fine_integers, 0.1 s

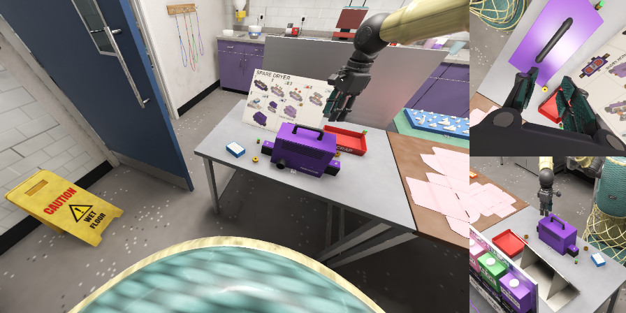R 703 -254 1054, 0 0 -100, 99 17 0, 44. Base. Camera 129 13 1363, 68 13 -73, 18 -98 0
70288,-25393,105380,-20277,-23989,62,4416,0,0,0

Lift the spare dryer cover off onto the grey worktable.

68817,-20724,106353,-22628,-21694,165,4419,-3,0,1
